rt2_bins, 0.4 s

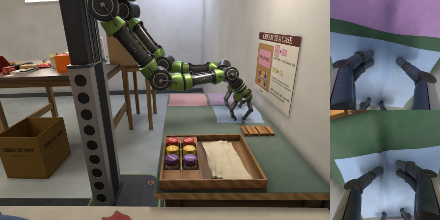R 694 -106 17, 1 -1 -100, -100 9 -1, 28, tips 0 -15 146, 12 30 146, -12 31 146. L 698 71 17, 0 -1 -100, 100 4 0, 47, tips 0 32 146, 12 -31 147, -12 -31 147. Base. Camera 388 -1215 487, -7 93 -35, 100 6 -5

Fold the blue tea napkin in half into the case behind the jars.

0 128 128 128 128 128 128 200 128 126 128 128 128 128 128 128 128 128 128 128 128 128 128 184 128 118 129 128 128 128 128 128 128 128 128 128
